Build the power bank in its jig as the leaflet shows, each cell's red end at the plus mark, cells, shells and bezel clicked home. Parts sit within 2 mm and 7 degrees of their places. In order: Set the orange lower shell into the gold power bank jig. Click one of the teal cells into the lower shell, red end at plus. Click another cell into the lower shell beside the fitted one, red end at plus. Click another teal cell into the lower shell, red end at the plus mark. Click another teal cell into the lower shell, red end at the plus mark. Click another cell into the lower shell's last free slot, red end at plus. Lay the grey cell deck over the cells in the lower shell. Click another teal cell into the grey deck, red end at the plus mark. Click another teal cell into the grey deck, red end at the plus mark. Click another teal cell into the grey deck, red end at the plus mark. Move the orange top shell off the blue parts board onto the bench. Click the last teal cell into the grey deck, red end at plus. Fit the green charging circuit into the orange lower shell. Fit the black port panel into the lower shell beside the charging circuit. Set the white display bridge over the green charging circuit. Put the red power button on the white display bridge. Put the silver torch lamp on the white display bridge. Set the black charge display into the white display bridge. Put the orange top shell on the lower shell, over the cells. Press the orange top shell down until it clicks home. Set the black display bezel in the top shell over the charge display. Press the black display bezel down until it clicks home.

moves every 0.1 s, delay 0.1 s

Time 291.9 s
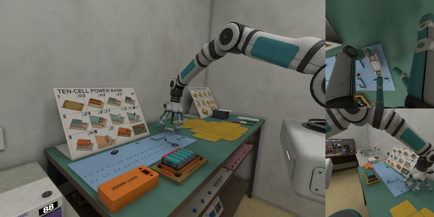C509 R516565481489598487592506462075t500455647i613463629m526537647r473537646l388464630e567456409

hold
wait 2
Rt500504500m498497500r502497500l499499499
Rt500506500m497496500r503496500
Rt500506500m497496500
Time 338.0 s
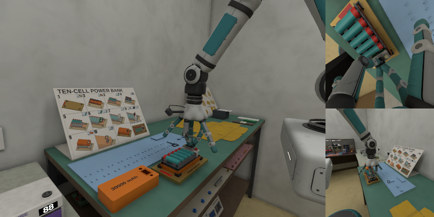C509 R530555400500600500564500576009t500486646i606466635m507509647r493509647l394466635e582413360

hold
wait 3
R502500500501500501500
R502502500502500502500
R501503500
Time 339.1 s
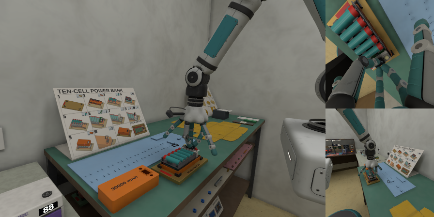C509 R531557401498600502564500576009t500486646i606466635m507509647r493509647l394466635e581414360

R501500500
hold
hold
hold
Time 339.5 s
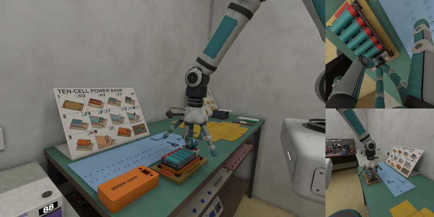C509 R531557401498600502565500576009t500486646i606466635m507509647r493509647l394466635e581414361

hold
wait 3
Ri501499499m499500499r500500499l499500499
Rt500498500i504498496m501503500r498502500l496499496
Rt500497500i507498494m503505500r497505500l493498494
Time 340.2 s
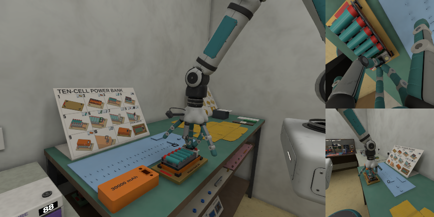C509 R531557401498600502565500576011t500485646i608465633m508510646r492510646l392465634e581414361

Ri506498495
hold
hold
Rr499501500
R501499500
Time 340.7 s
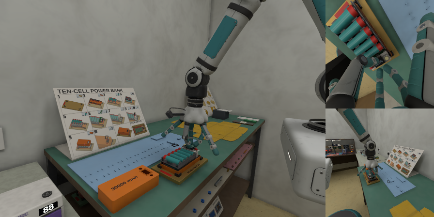C509 R531557401498600502565500576018t500483646i613463629m510514646r490514647l387463629e581414361

R501495500
R501490500
R501489500
R501491500
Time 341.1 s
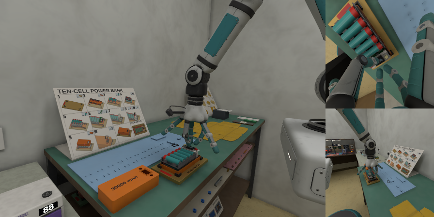C509 R531554401498600502565500576019t500483646i613463629m510514646r490514647l387463629e583413359

R501495500
hold
hold
R501495500t500498500m501501500r499501500
R500491499500499500500t500494500m503504500r497504500
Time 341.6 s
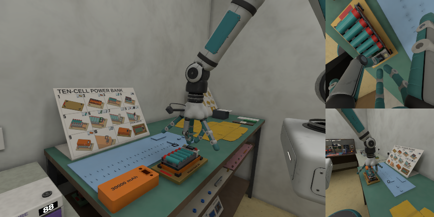C509 R531553400498600502565500576019t500483646i613463629m510514646r490515647l387463629e584412358

R496491495500495500500t500491500m505507500r495507500
R491495490500491500500t500489500m506509500r494509500
R485497486500487500500t500489500m507510500r493509500
R482499484499484500500t500489500m507510500r493510500
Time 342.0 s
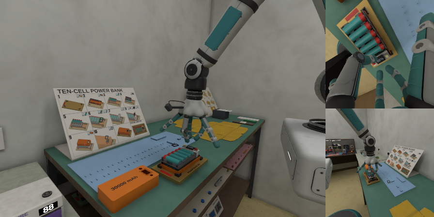C509 R526550397498600502555500584041t500471646i613463629m516523646r484523646l387463629e584412356

R480500482499482500500t500489500m507510500r493510500
R480500481500481500500t500489500m507510500r493510500
R479499480500481500500t500489500m507510500r493510500
R479499480499481500500t500489500m507510500r493510500
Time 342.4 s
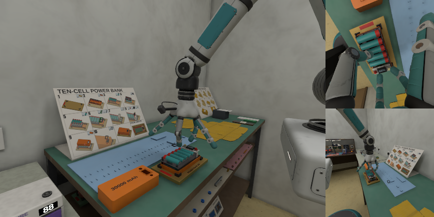C509 R518550390498600501533500594065t500459646i613463629m524533646r476533646l387463629e580413355

R479499481499481500500t500489500m507510500r493510500
R479499481500481500500t500492500
R479499480500481500500
R480499480500481500500
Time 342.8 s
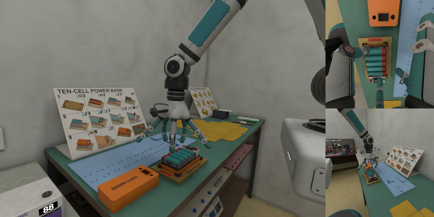C509 R508550380499600500501500600091t500446646i613463629m531543646r469543646l387463629e575414353

R479499481499481500500
R479499481499481500500
R479499481500481500500
R479498480500481501500
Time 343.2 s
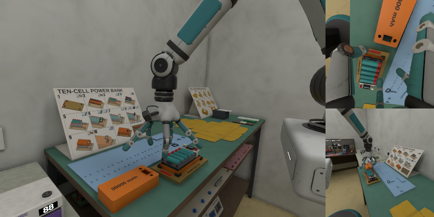C509 R498550371500600500473500596092t500446646i613463629m531544646r469544646l387463629e569417351

R479499480500481501500
R480499481500481500500
R479499481500481500500
R479500481500481500500
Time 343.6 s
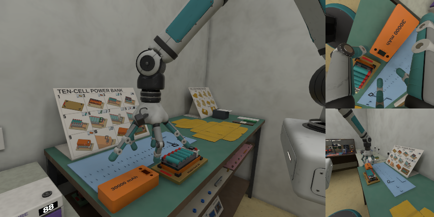C509 R490550364500600500450500586092t500446646i613463629m531544646r469544646l387463629e563419349

R481505481500482500500
R483510483500484500500
R487514488499488500500
R492517493499493500500
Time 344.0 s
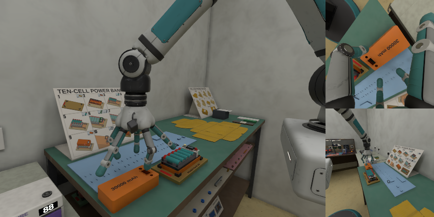C509 R481553356500600500430500571092t500446646i613463629m531544646r469544646l387463629e556423346

R497516497500496501500
R500514498
R501510499
R501506500
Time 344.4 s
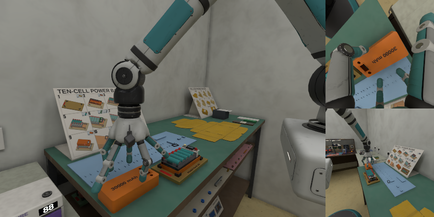C509 R479560354500600500426500567092t500446646i613463629m531544646r469544646l387463629e552426346

hold
R501500500
hold
hold
hold
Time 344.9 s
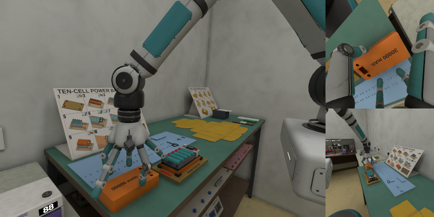C509 R479561354500600500426500567092t500446646i613463629m531544646r469544646l387463629e552427346

R502506501
R502513501
R502514501
R501510501
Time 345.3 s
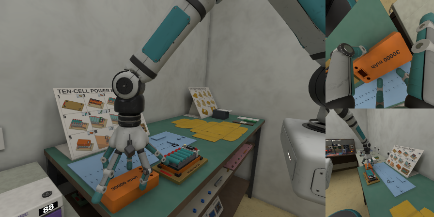C509 R479566355500600500426500567092t500446646i613463629m531544646r469544646l387463629e549429347

R501506500
R501501500
hold
hold
Rt500502500m499498500r501498500
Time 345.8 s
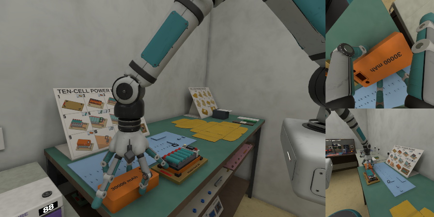C509 R479567355500600500426500567090t500447646i613463629m531543646r469543646l387463629e548429347

Rt500505500m497496500r503496500
hold
Rt500505500m497496500r503496500
Rt500499500m500499500r499500500
Rt500503500m499498500r501497500l501500501
Rt500506499i496501503m498496499r503496499l505501504
Ri493502506l506502505
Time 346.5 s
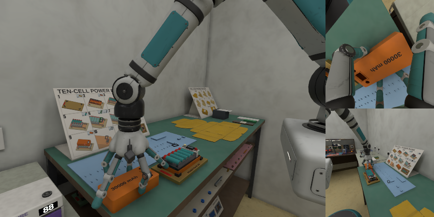C509 R479567355500600500426500567084t500450646i610464631m529541646r471541646l390464632e548429347

Rt500506499m497495499r503495499l506502505
Rt500506499i494502505l506502505
Ri494502505l506502505
R501497500i494502505l506502505
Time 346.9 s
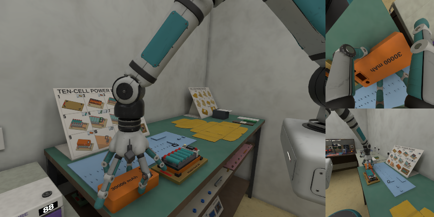C509 R479567355500600500426500567083t500450646i604466637m529540646r471540646l396466637e548429347

R502489501i495502504l506502504
R503478502i499501501l503501502
R509466507
R517460514l502501501
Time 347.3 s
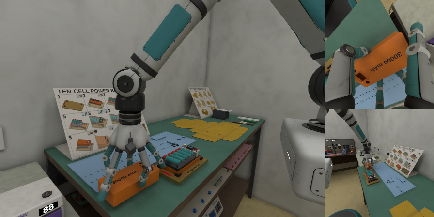C509 R481559356500600500426500567083t500450646i601467639m529540646r471540646l401468640e554425347

R528467524500499500500
R536479531
R540490535l503501501
R542497536500499500500
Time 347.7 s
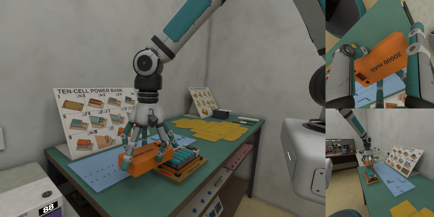C509 R494549368499600500425499566083t500450646i601467639m529540646r471540646l404469642e568417350

R543500536m498496500l503501501
R542499535500499499500
R539499533
R535500530501499500500
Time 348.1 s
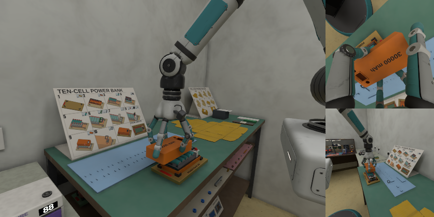C509 R514550385500600499424500565083t500450646i601467639m529540647r471540646l407470643e577414354

R526501522
R516502513
R507502506
hold
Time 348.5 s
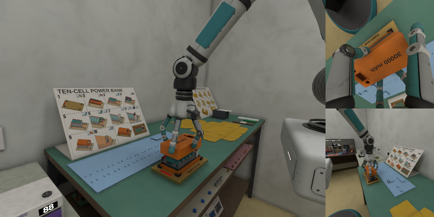C509 R519550390499600500424499565083t500450646i601467639m529540647r471540646l407470643e580413355

R501499500
hold
hold
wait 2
R501505500499500500500
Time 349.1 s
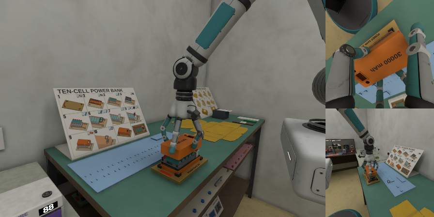C509 R519550390499600500424499565083t500450646i601467639m529540647r471540646l407470643e580413355

R502510501
R501511501
R501510501
R501510500
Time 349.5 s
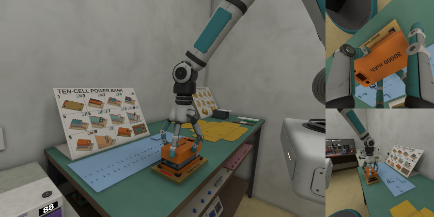C509 R519556390500600499424500565083t500450646i601467639m529540647r471540646l407470643e576415357

R502509500
R502508500
R501507500
R501504500
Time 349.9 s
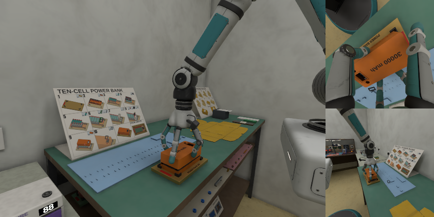C509 R519560390500600499424500565083t500450646i601467639m529540647r471540646l407470643e574416359

hold
hold
hold
Rt500505499m498497499r501496500
Rt500502500m499499500r500499500
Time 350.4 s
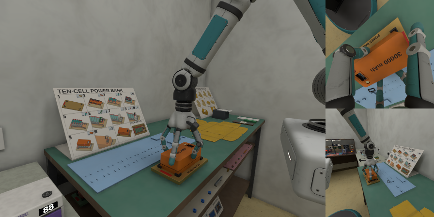C509 R519560390500600500424500565083t500450646i601467639m529540647r471540646l407470643e573416359

Rt500499500m500501500r500501500
Rr500501500
Rt500499500m501501500
Rt500499500m501501500r499501500
Rt500498500m502501500
Rr499501500
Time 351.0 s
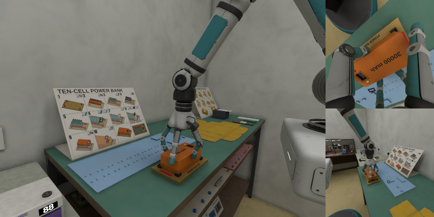C509 R519560390500600499424500565088t500447647i601467639m530542647r470542646l407470643e573416359

Rt500499500i504499497m501501500r499501500l494498496
Ri506498495m501501500r499501500l487496492
R501498501i508497493l486495491
R501492501i507497494
R501486500i507497494l492497494
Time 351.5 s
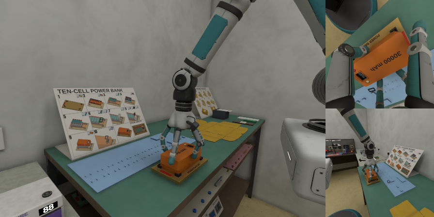C509 R519559390500600499424500565090t500447647i606466635m531543647r469543646l393465634e574416359

R502485500i507498494l494498495
R502488500i504499496
R501493500
Rl499500499
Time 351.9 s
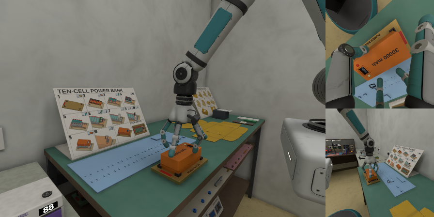C509 R519554390500600500424500565090t500447647i611464631m531543647r469543646l388464630e578414357

Ri503499497
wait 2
Rt500504500i503499497m498497500r502497500
Rt500507500m496494500r504494500
Rt500510500m494492500r506492500
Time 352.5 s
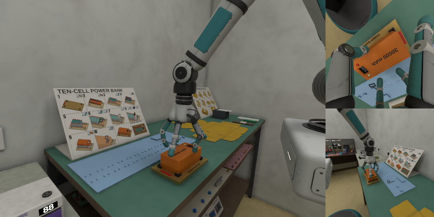C509 R519554390500600500424500565087t500449647i611464631m530542647r470542646l389464631e578414357

Rt500511500m493491500r506491500
Rt500505499i502499498m498497499r502497499
Rt500517495i499500500m491487496r509487496l501500501
Rt500502500i502499498m499498500r501499500l498499498
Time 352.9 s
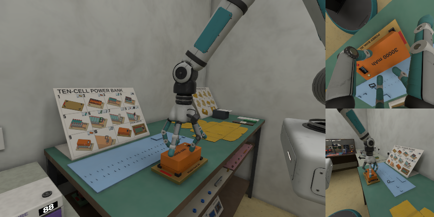C509 R519554390500600499424500565066t500459646i611464631m524534646r476534646l389464631e578414357

Rt500502500m499498500r501498500
Rt500513495i501500499m492489496r507490496l501500500
Rt500498501i502499498m500501501r499500501l499500499
Ri502500498
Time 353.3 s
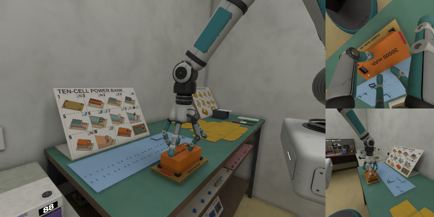C509 R519554390500600499424500565043t500472643i610464632m518524644r482525644l390464632e578414357

Rr496506503l497499497
Rl496499496
Ri503499497m501501500
hold
